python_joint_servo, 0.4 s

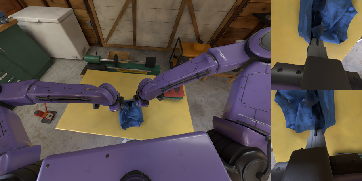R joints 126 33 53 136 -74 -58 22, 348 -58 160, 15 17 -97, 99 0 16, 4. L joints 102 41 73 136 -78 -80 29, 348 51 160, 16 -18 -97, -99 -1 -16, 4. Torso joints 780. Base. Head -8 58. Camera 119 -9 681, 53 -7 -85, -14 -99 0
right.servo_j([2.200, 0.568, 0.924, 2.375, -1.300, -1.012, 0.385])
right.gripper.move(0.004)
left.servo_j([1.788, 0.719, 1.268, 2.369, -1.357, -1.391, 0.500])
left.gripper.move(0.004)
torso.move(0.780)
base.move(0.000, 0.000, 0.000)
head.move(-0.138, 1.011)

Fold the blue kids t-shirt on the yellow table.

right.servo_j([2.158, 0.488, 0.862, 2.475, -1.569, -0.966, 0.648])
right.gripper.move(0.000)
left.servo_j([1.730, 0.683, 1.182, 2.462, -1.565, -1.371, 0.661])
left.gripper.move(0.005)
